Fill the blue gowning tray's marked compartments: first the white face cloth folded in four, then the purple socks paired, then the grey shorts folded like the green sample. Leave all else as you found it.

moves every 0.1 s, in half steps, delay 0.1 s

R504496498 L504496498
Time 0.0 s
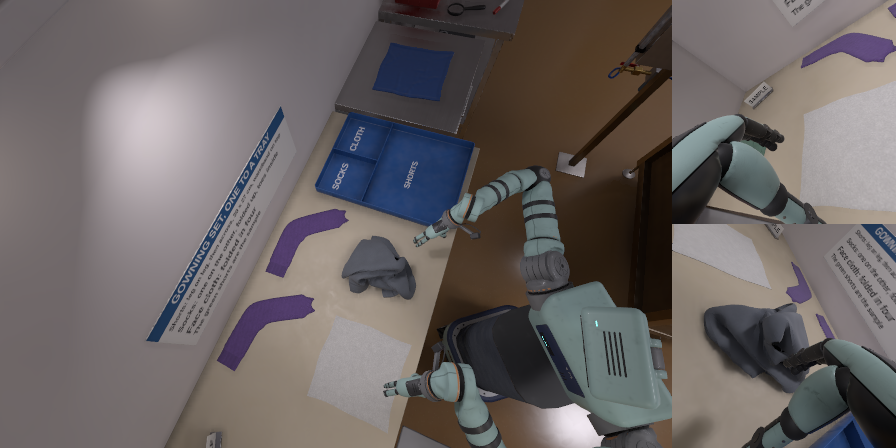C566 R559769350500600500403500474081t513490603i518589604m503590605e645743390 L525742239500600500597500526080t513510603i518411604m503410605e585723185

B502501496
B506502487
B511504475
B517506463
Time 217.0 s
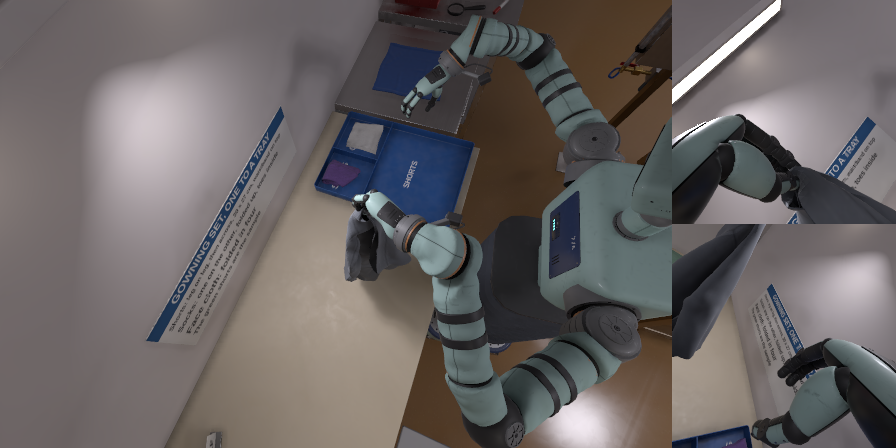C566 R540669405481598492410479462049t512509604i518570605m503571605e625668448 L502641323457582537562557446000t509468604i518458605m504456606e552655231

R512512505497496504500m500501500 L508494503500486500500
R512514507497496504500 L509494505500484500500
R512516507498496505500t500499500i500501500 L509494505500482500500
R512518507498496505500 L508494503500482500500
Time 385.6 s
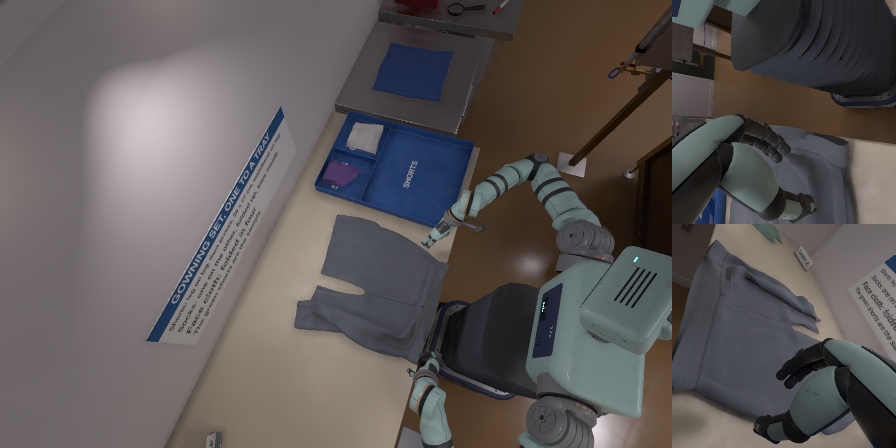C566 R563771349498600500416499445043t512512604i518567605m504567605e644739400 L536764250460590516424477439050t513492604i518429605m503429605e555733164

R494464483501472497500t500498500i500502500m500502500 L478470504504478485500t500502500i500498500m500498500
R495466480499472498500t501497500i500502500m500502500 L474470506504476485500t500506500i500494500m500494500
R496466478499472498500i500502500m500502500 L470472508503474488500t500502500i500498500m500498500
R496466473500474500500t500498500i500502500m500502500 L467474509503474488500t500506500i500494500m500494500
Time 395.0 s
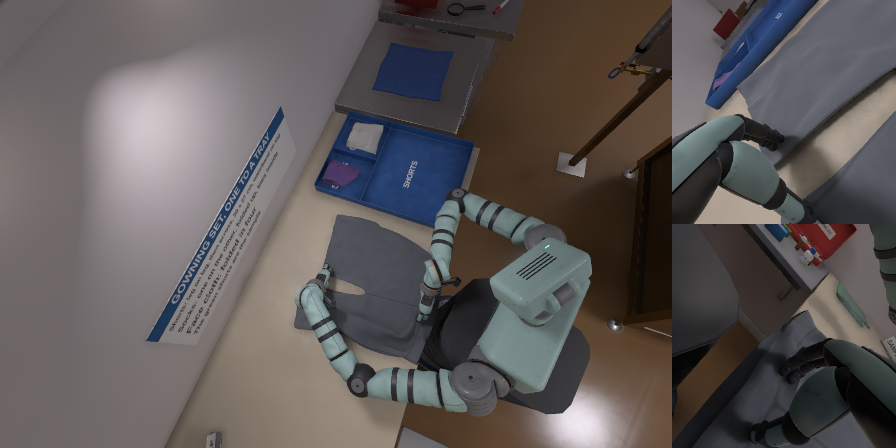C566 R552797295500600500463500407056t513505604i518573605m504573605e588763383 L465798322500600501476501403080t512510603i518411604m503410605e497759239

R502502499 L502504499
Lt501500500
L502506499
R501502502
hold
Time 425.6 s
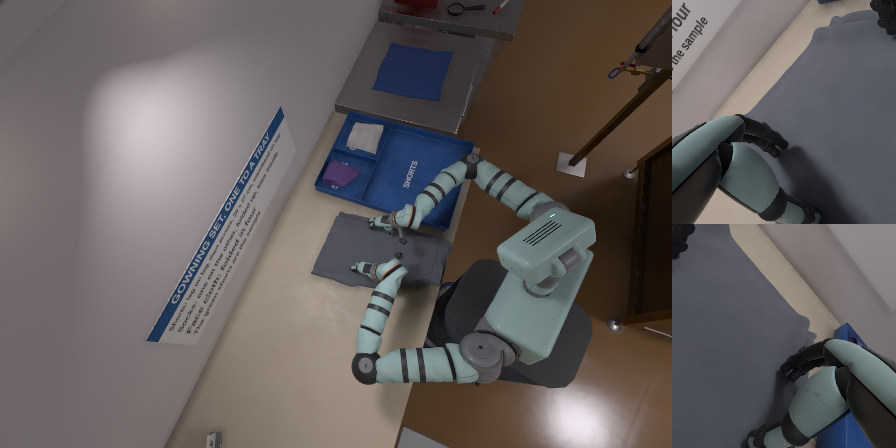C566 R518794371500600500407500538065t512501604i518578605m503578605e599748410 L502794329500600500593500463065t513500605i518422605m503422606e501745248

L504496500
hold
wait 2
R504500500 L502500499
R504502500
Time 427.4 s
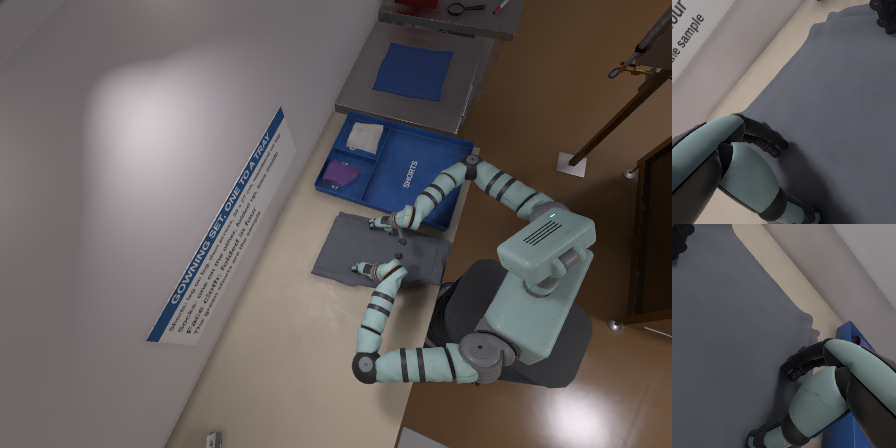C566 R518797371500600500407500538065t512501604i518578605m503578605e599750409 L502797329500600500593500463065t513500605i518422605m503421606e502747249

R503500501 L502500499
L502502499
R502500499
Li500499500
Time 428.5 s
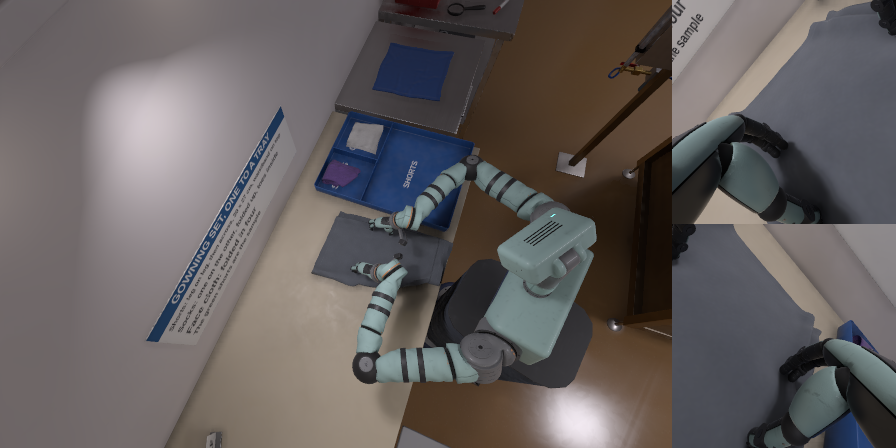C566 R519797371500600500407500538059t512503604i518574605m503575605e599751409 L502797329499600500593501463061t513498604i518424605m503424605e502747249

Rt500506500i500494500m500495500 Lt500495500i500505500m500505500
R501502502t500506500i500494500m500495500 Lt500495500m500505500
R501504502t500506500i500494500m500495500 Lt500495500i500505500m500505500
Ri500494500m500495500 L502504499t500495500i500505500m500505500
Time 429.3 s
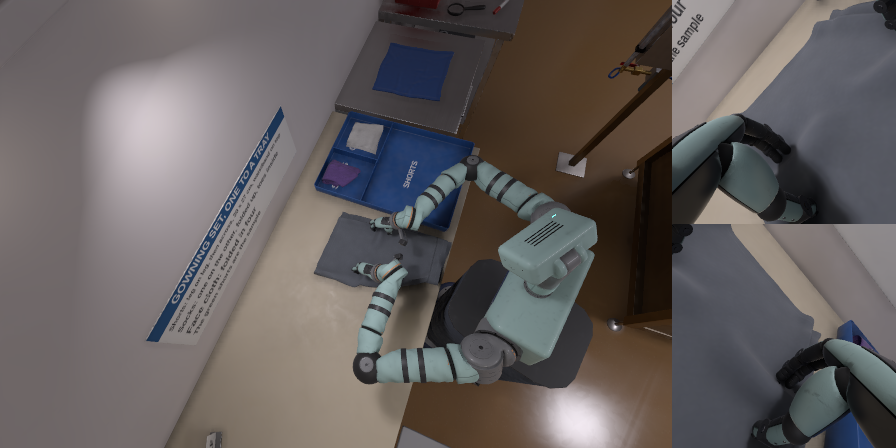C566 R519797371500600500407500538044t512509604i518565605m504565605e599751409 L502797329499600500593501463048t513493604i518432605m503432605e502748249

Rt500505500i500495500m500496500 L502504499t500495500i500505500m500505500
Rt500505500i500495500m500496500 Lt500494500i500505500
Rt500505500m500496500 Li500505500m500504500
Rt500505500i500495500m500496500 Lt500495500i500505500m500504500
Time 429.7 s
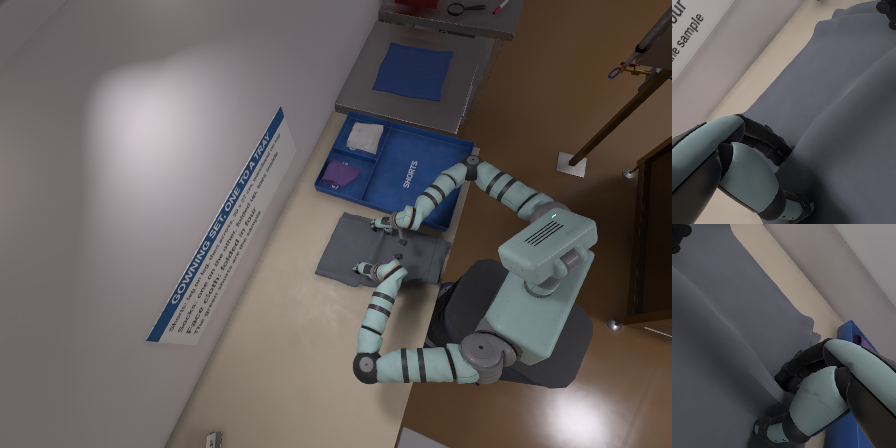C566 R519797371500600500407500538037t512511604i518561605m504561605e599751409 L502797329499600500593501463041t512490604i518435605m503436605e502748249

Rt500505500m500496500 Lt500495500i500505500m500504500
Rt500505500i500495500m500496500 Lt500495500i500505500m500504500
Rt501506500i500495500m500496500 Lt500495500i500505500m500504500
Ri500495500m500496500 L502506499t500495500i500506500m500504501
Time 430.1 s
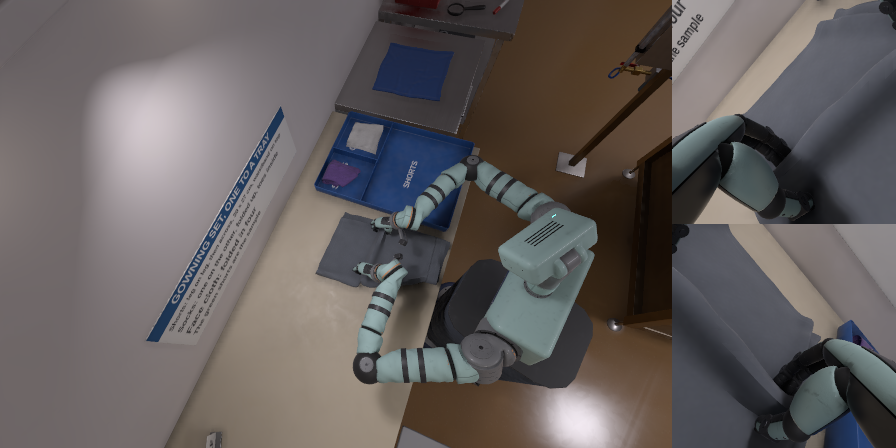C566 R519797371500600500407500538031t512514605i518556605m504557605e599751409 L502797329499600500593501463035t512488604i518439606m503440605e502748249

Rt500506500i500495500m500496500 Lt500495500i500506500m500504501
Rt500506500i500494500m500496500 Lt501494500i500506500m500505500
Rt500506500i500494500m500495500 L502504499i500507500m500505500
Rt500507500i500494500m500495500 Lt500494500i500507500m500505500
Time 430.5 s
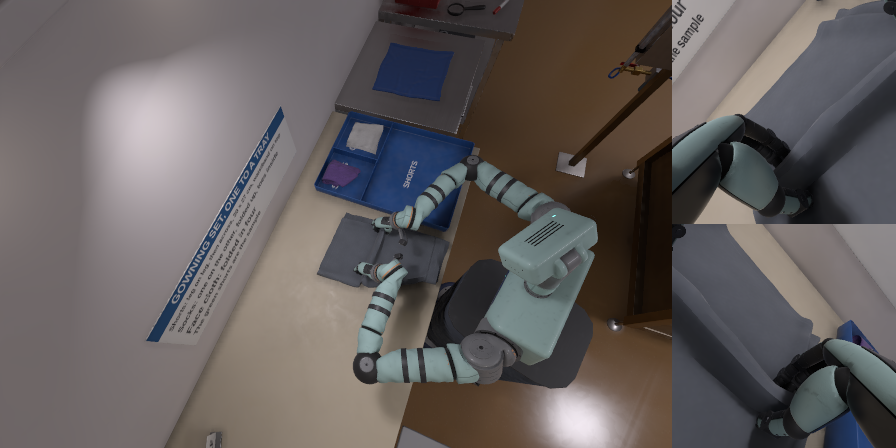C566 R519797371500600500407500538023t512517605i518551606m504553605e599751409 L502797329499600500593501463027t512485605i518445606m503445605e502747249

Rt500508499i500493499m500495500 L502506499t500494500i500508499m500505500
Rt500503499i500492499m500495500 Lt500494500i500508499m500505500
R502504499i500492499m500494499 Lt500493500i500508499m500505500
Ri500493499m500494500 Lt500492499m500505500
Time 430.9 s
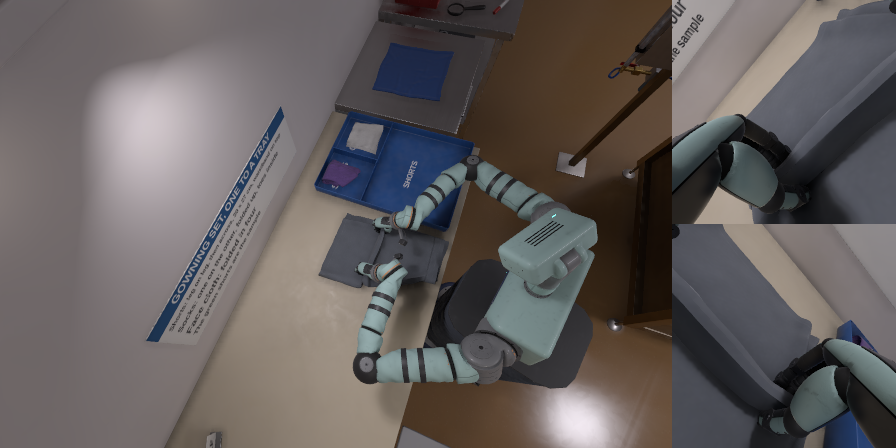C566 R519797371500600500407500538017t512518605i518545606m504548606e599751409 L502797329499600500593501463017t512481605i518452606m503451605e502747249

Rt501502500i500493498m500494500 Lt500492499i500507499m500505500
Rm500494499 L502504499t500492499i500506499m500505500
Rm500494499 Lt500497500i499506499m500505500
Rt501504500i499499500m500498500 Li499506499m500505500
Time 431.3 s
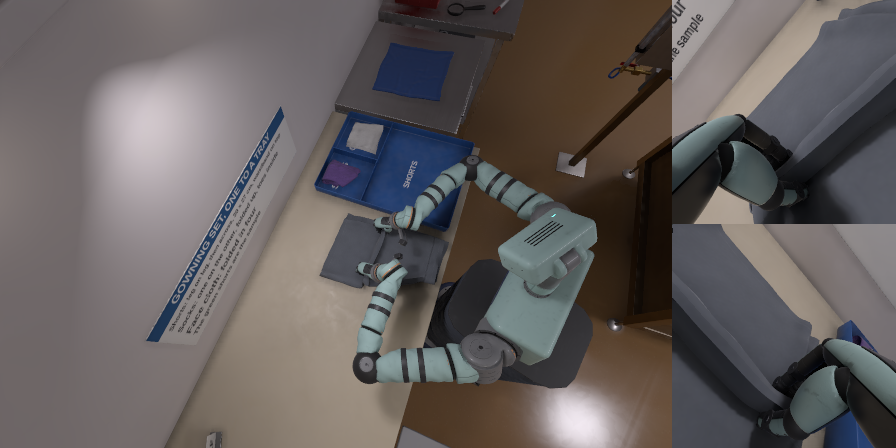C566 R519797371500600500407500538013t512516605i518540605m503543606e599751409 L502797329500600500593500463009t512478605i518457606m503456605e502747249

Rt502520496i498490496m500495497 Lm500506500
Rt504535487i497480489m501489493 Lt501488497i499504498m500503498
Rt506545477i496474482m501485491 L504506498t503471490i498514493m501507495
R501504502 Lt505458479i497523486m502512492
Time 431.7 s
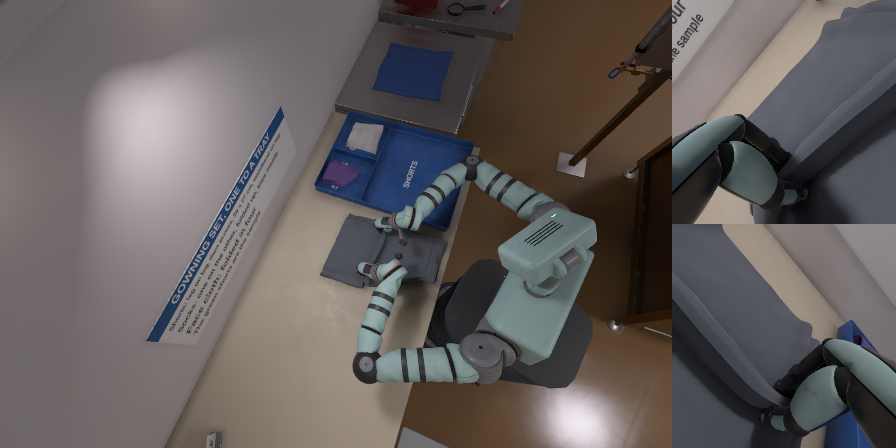C566 R519797371500600500407500538004t512522604i517537604m503540604e599751409 L502797329500600500593500463005t512477605i517460605m503459605e502747249

Lt506456475i497527483m502513492
Rt506542477m501486492
R501506502t506543476m501485491 Lt506457475m502513492
Rm501484491 Lt507456474i496527482m502514492
Li496528482
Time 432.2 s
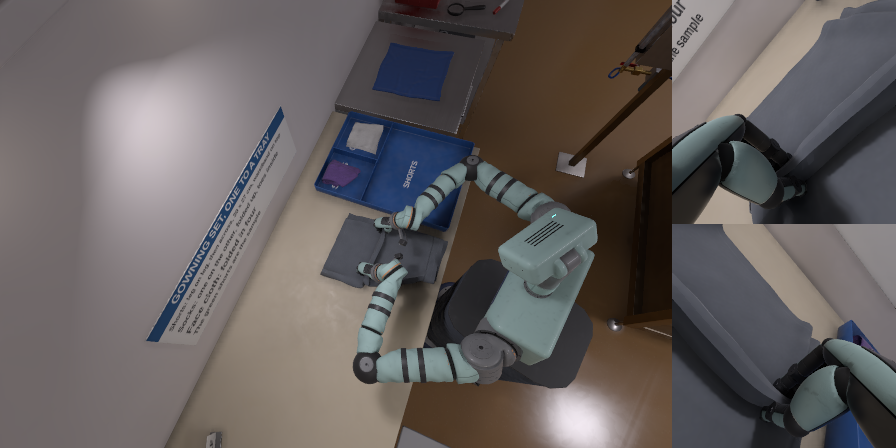C566 R519797371500600500407500538003t513522604i518537604m504539605e599751409 L502797329500600500593500463003t513475605i518460605m503460605e502747249

Rt506544476 Lm502515491
hold
Lt507455473i495528481
R503500501 L502500499
R503492501 L501492497m502515491
R501482502 L501482497
R502472499i495474482 L502472499
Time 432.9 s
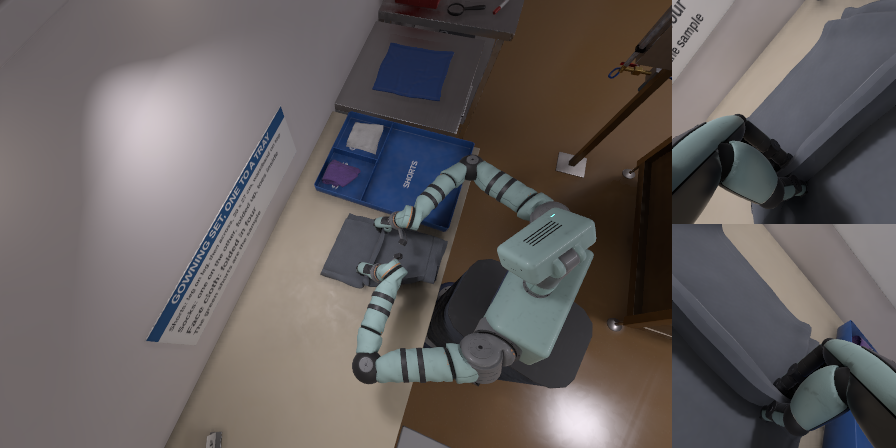C566 R518796371500600500407500538003t513523604i518538604m504539605e599750410 L502796329500600500593500463003t513476605i518460605m503460605e502746249

R504464498 L504464498t507454473
R504460498498498501500 L504462498499502498500
R504460498 L502462499
R504462500 L502462499
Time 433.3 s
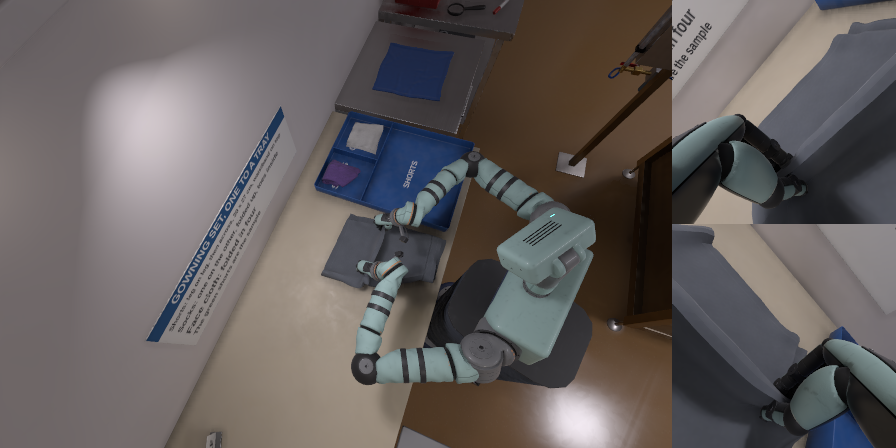C566 R519788371500600500407500537003t513523604i518538604m504539605e599745410 L502788329501600500593499462002t513476605i518460605m503460605e501741248

R503460501 L502460499
R502460499 L502462499
R504462498 L504462498
R506462499 L504462498m502516490
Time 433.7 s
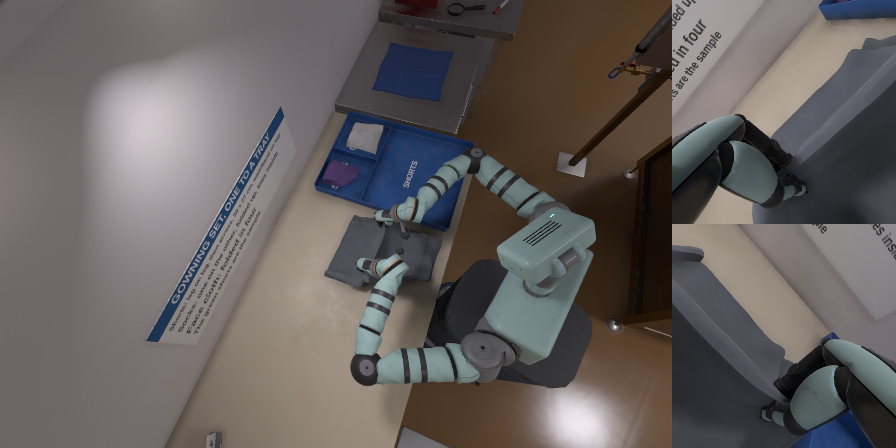C566 R519780371500600500407500537003t513523604i518538604m504539605e599740411 L502780329501600500593499462002t513476605i518460605m503460605e501736248

R504460500 L504460498
R504460500 L504460498
R504464500 L504462498
R504466500 L504466500
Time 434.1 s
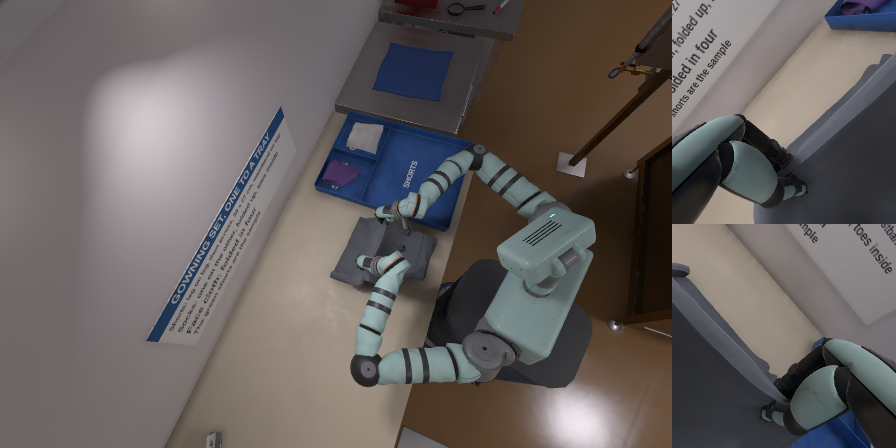C566 R519772371500600500407500537003t513523604i518538604m504539605e599735411 L502772329501600500593499462002t513476605i518460605m503461605e501731248

R504472500 L504474498
R504480500 L502478499
R504488498
L502494499
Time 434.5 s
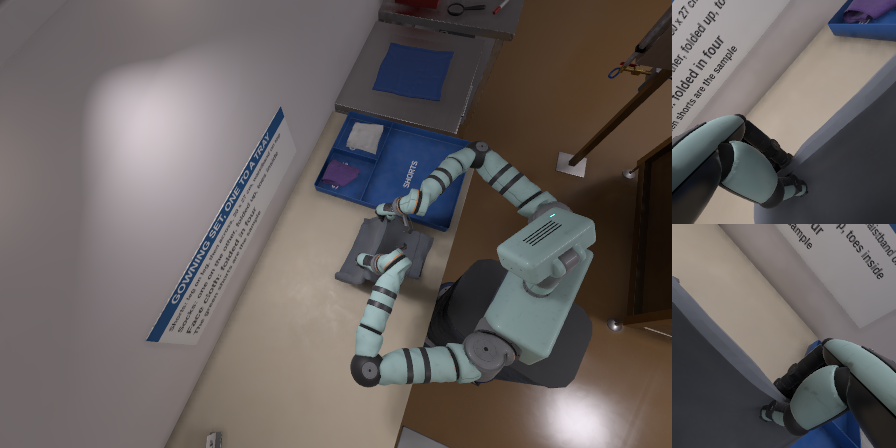C566 R520768371500600500407500537003t513523604i518538604m504539605e599732411 L502768329501600500593499462002t513476605i518460605m503461605e502728248

hold
R503496501
hold
R503488501 L504486498
R504476498 L504476498
R505464497500502500500 L504466498
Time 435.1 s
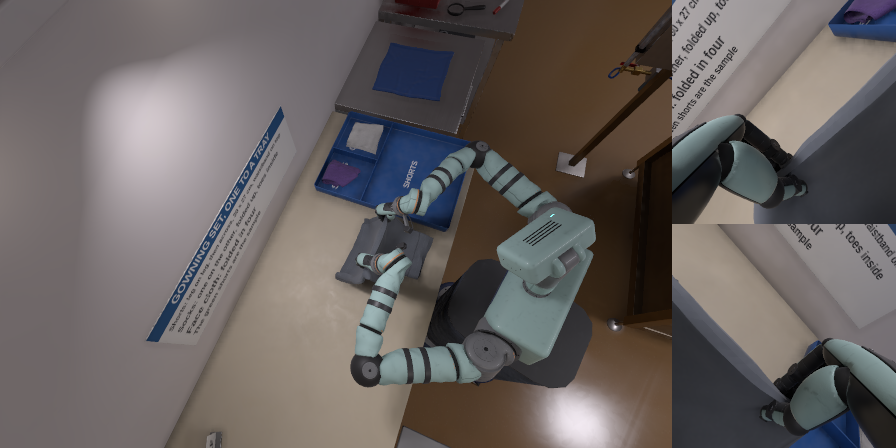C566 R520767371500600499407500537003t513523604i518538604m504539605e599731411 L502766328501600500593499462002t513476605i518460605m503461605e502727248

R506458499 L506458499
R509452500 L508452498499502503500
R511448499502502499500 L511448499
R513448498 L513448498500502500500
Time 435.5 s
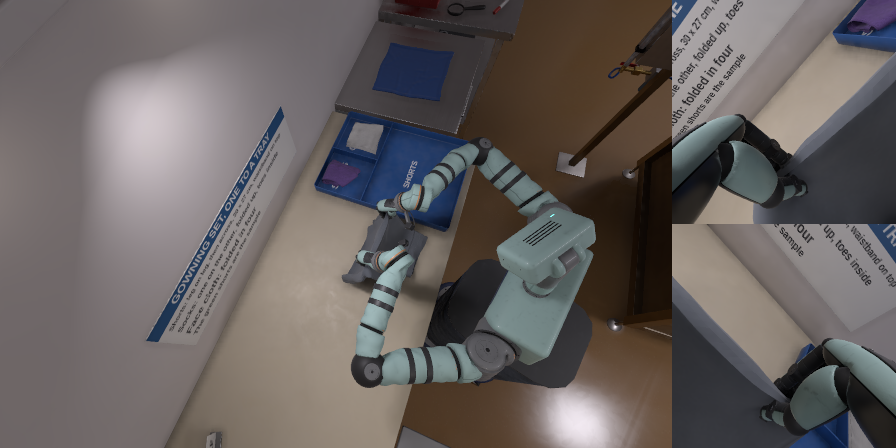C566 R521757371500600500408500538003t513523604i518538604m504539605e599724410 L503758328500600499592500461002t513476605i518460605m503461605e503720248

R513450496500502500500 L512450497
R516454497 L513454498
R517456498 L513456498500502500500
R517458498500502500500 L515458499
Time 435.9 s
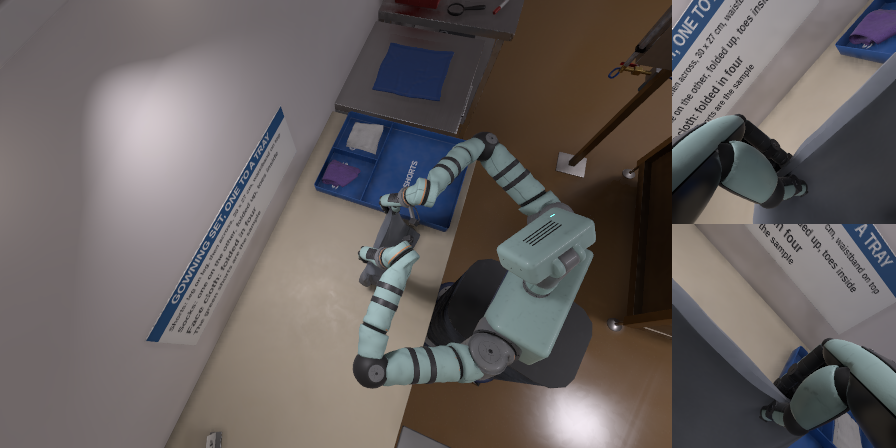C566 R523747370500600500408500540003t513523604i518538604m504539605e601717409 L506748328500600500592500461002t513476605i518460605m503461605e504714248

R518460496 L515460499e503486507
R521464497500504500500 L517464498500504500500
R523466498500508500500 L518466500500508500500
R528466498500508500500 L521466501500508500500
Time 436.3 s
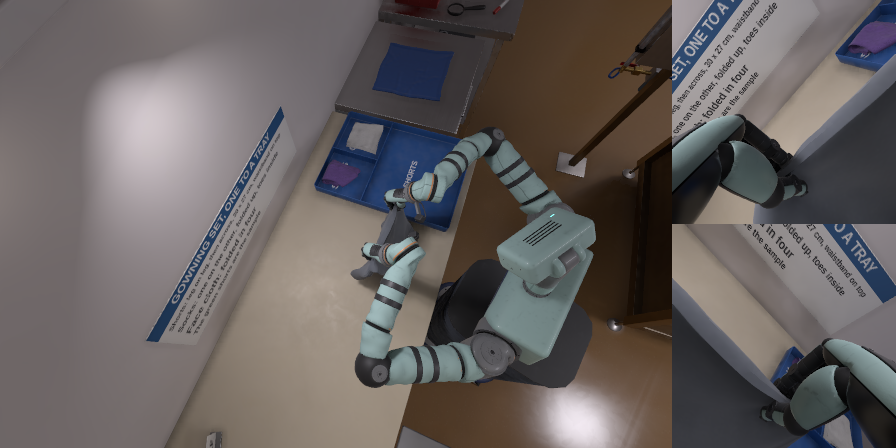C566 R527740370500600500409500542003t513523604i518538604m504539605e603711409 L509740328500600500591500458002t513476605i518460605m503461605e506710249

R533468499500508500500 L524468504500508500500
R536468500500508500500 L528468507500508500500
R538470501501508497500 L529470506500508500500
R543472501499508498500 L532472507500508500500
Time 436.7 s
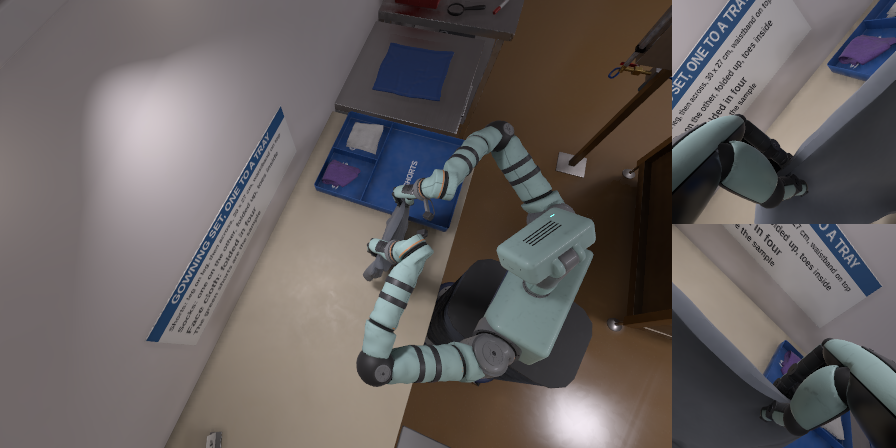C566 R534733370500600500412500548003t513523604i518538604m504539605e608704409 L514733329500600500588500453002t513476605i518460605m503461605e507706251

R547472500500508500500 L533472508500510500500
R549474501500508500500 L536474509500510500500
R550476502499508498500 L537476511500508500500
R548478503501508497500 L537480511500506500500
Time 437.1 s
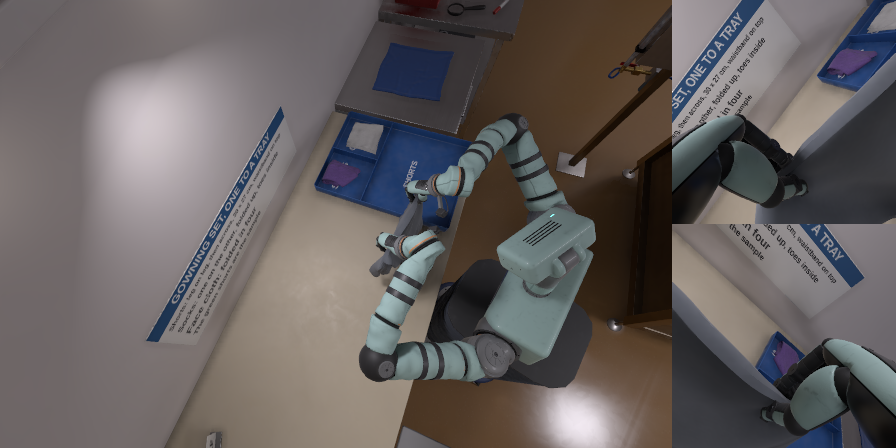C566 R544728370499600500415500553003t512523604i518538604m504539605e617698410 L521728331500600500585500447002t513476605i518460605m503461605e509702254

R546482502502506499500 L533484508500506500500
R538486500500506500500 L528488507500506500500
R529490499 L521490506500504500500
R516492501499502498500 L512492501500502500500
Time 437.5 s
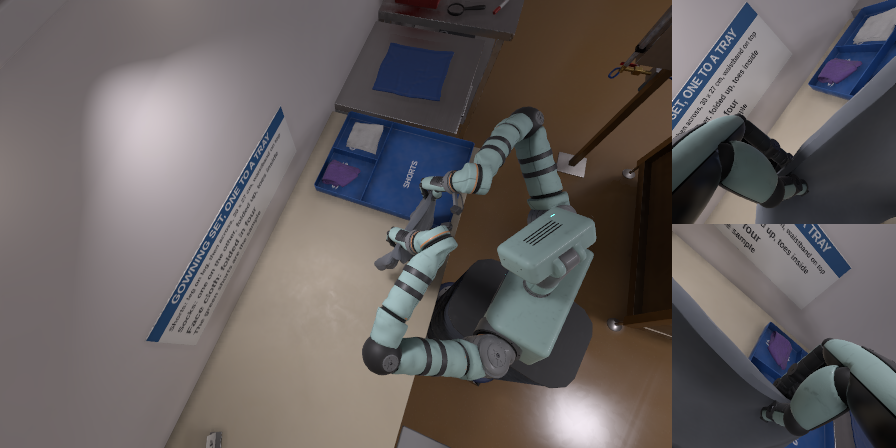C566 R553725370499600500418499558003t512523604i518538604m504539605e623695411 L527725333499600500582500443002t514476605i518460605m503461605e510699257

Re497506504
Le493512503
hold
L502498499
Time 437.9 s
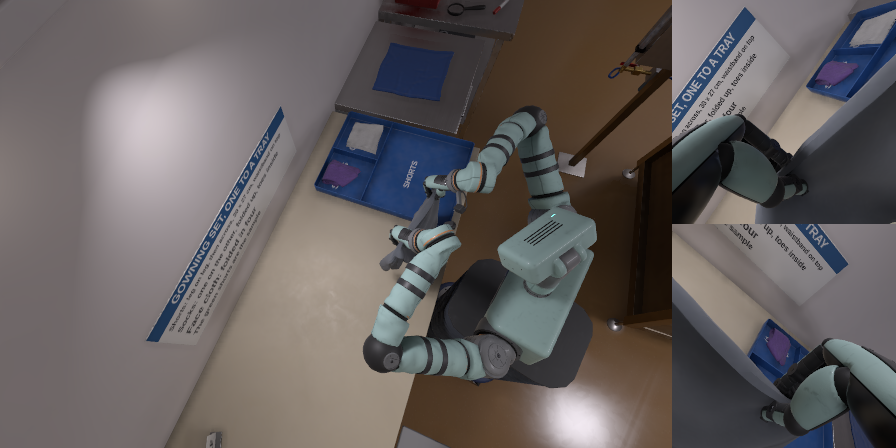C566 R554725371500600500419500558003t512523604i518538604m504539605e623695411 L528725334500600500582500443002t514476605i518460605m503461605e510700258

hold
hold
hold
R503496496
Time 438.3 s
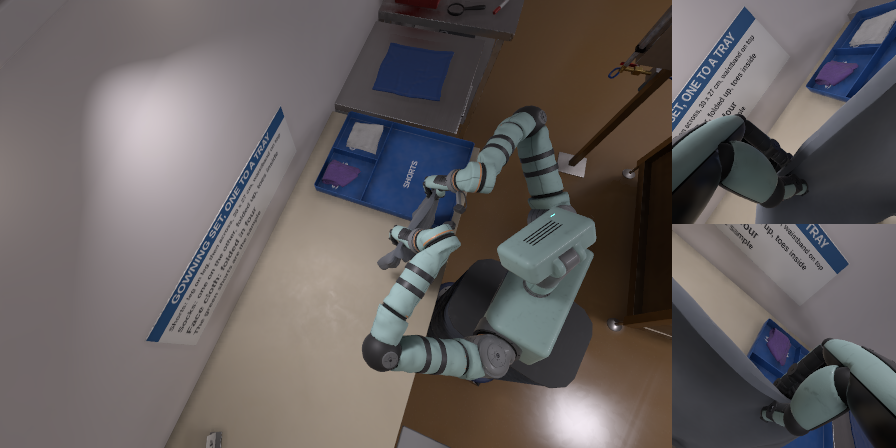C566 R554725371500600500418500558003t512523604i518538604m504539605e623695411 L528725334500600500582500443002t514476605i518460605m503461605e510699258

L503496496
hold
hold
hold
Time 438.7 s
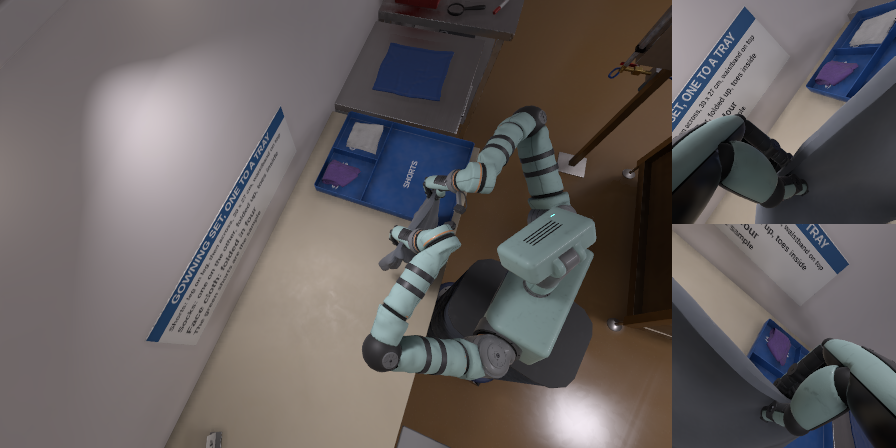C566 R554725370500600500418500558003t512523604i518538604m504539605e623695411 L528725333500600500582500443002t514476605i518460605m503461605e510699258

hold
hold
hold
hold
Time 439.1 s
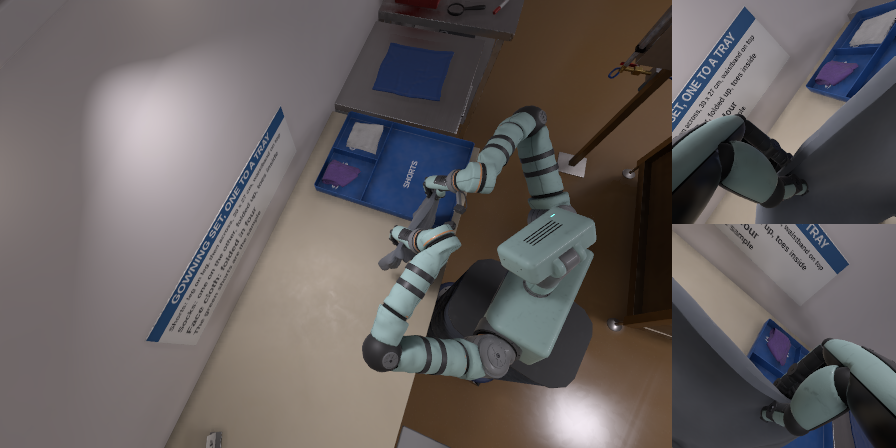C566 R554725371500600500418500558003t512523604i518538604m504539605e623695411 L528725333500600500582500443002t514476605i518460605m503461605e510699258

hold
hold
hold
hold
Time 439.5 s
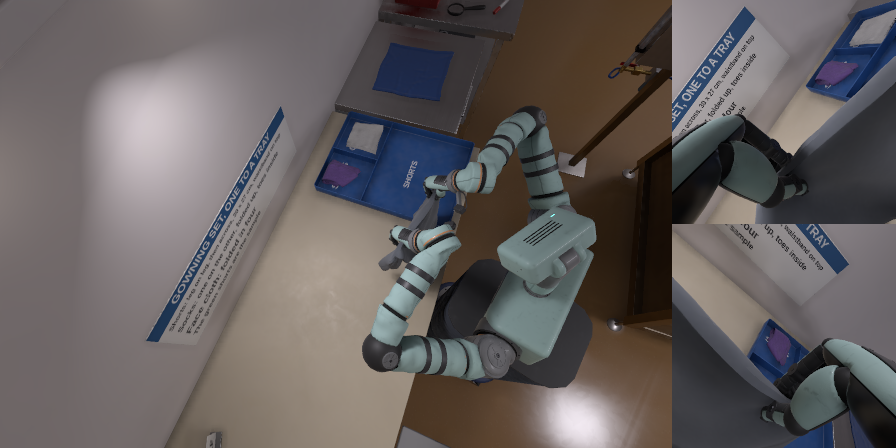C566 R554725370500600500418500558003t512523604i518538604m504539605e623695411 L528725333500600500582500443002t514476605i518460605m503461605e510699258

hold
hold
hold
hold
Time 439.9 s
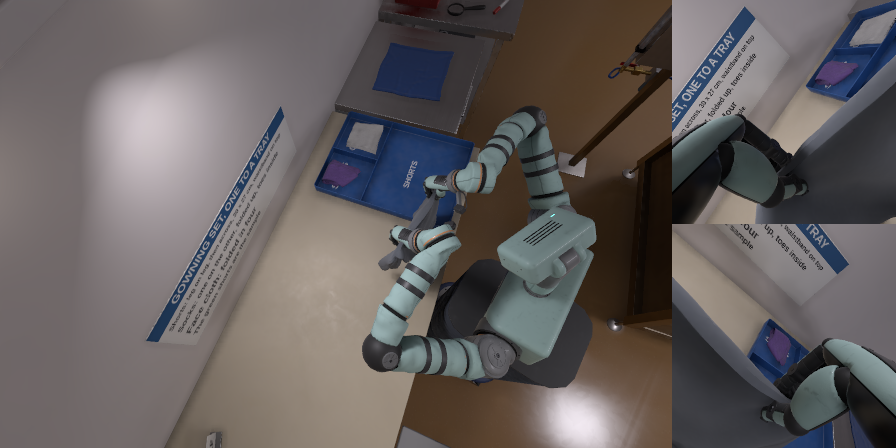C566 R554725371500600500418500558003t512523604i518538604m504539605e623695411 L528725333500600500582500443002t514476605i518460605m503461605e510699258

hold
B500499500
B499494502
B499486504
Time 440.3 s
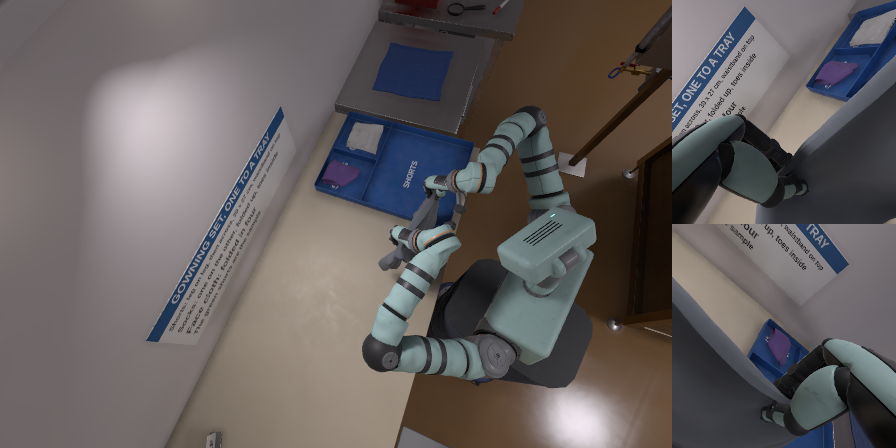C566 R554725371500600500418500558003t512523604i518538604m504539605e624695412 L528725333500600500582500443002t514476605i518460605m503461605e511699258

B498477506
L508496507 B497468509
B496461512
B496454514
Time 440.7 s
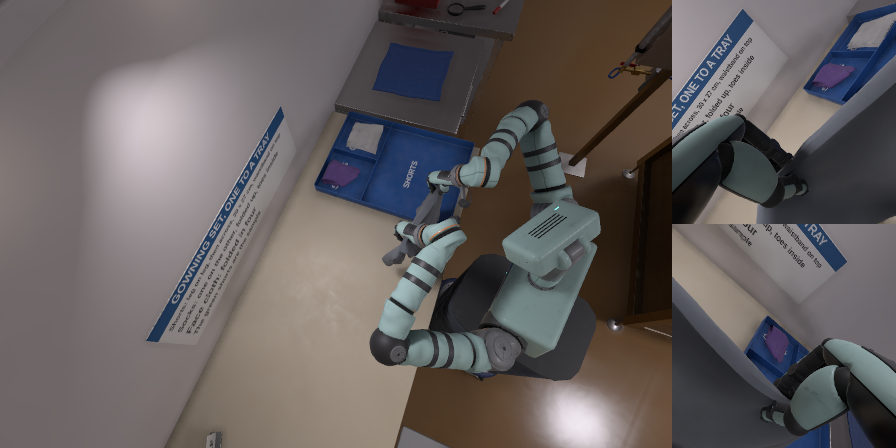C566 R560725378500600500417500556003t512523604i518538604m504539605e629695422 L534725340500600500583500445002t514476605i518460605m503461605e521699266

B495448515
B495443517
B495438518
B494435519
